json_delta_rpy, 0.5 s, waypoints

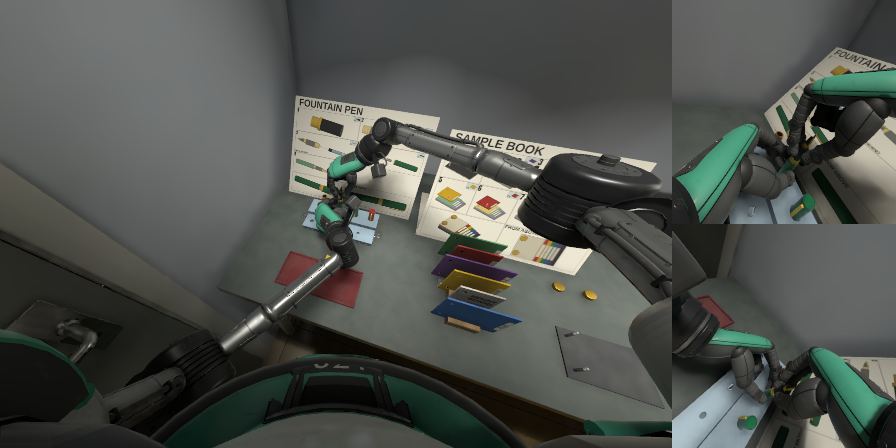R 561 -7 103, 3 -2 -100, 11 99 -1, 0, tips 15 39 124, 24 56 126, 6 51 124, -10 43 56, -22 42 51. L 555 -1 60, 77 -40 -50, -46 -89 0, 9, tips 14 -35 124, 24 -59 126, 7 -59 125, -10 -40 61, -21 -40 55. Base. Head 1 50. Camera 99 1 572, 60 1 -80, 2 -100 0

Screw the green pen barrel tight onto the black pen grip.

{"right": {"position": {"x": -3.9, "y": 0.1, "z": -0.1}, "rotation": {"roll": 0.2, "pitch": -0.4, "yaw": -43.2}, "thumb": {"thumb_x": 3.4, "thumb_y": 12.7, "thumb_z": -4.5}, "index": {"index_x": -2.6, "index_y": -13.3, "index_z": -5.0}, "middle": {"middle_x": 0.8, "middle_y": -0.2, "middle_z": 0.0}, "ring": {"ring_x": -0.2, "ring_y": -0.2, "ring_z": -0.1}, "little": {"little_x": 0.5, "little_y": -0.4, "little_z": 0.3}}, "left": {"position": {"x": -0.2, "y": 0.8, "z": 0.6}, "rotation": {"roll": 0.0, "pitch": -0.1, "yaw": 0.1}, "grip": 0.00, "thumb": {"thumb_x": 2.1, "thumb_y": -15.1, "thumb_z": -5.2}, "index": {"index_x": -1.6, "index_y": 8.1, "index_z": -2.7}, "middle": {"middle_x": -0.4, "middle_y": 5.8, "middle_z": -2.3}, "ring": {"ring_x": 0.1, "ring_y": -1.0, "ring_z": -4.4}, "little": {"little_x": 0.0, "little_y": 0.0, "little_z": -2.0}}, "base": {"forward": 0.1, "left": 0.0, "turn_left": 0.0}, "head": {"pan": -0.1, "tilt": 0.0}}
